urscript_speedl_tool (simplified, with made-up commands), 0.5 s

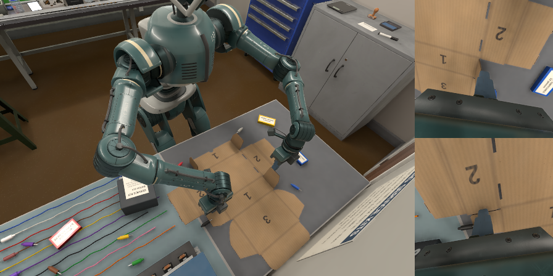R 91 798 278, 0 100 -1, 82 0 57, 0. L 337 734 433, -10 99 -8, 82 13 56, 0. Base. Camera 813, 7 79 60, 100 -9 0

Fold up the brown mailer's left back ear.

right: speedl(in_tool([0.000, 0.000, 0.000, 0.00, 0.00, 0.00]), a=5)
right: rq_move(254)
left: speedl(in_tool([0.000, -0.098, 0.072, 0.54, 0.00, -0.01]), a=5)
left: rq_move(255)
set_base([0.000, 0.000, -0.002])
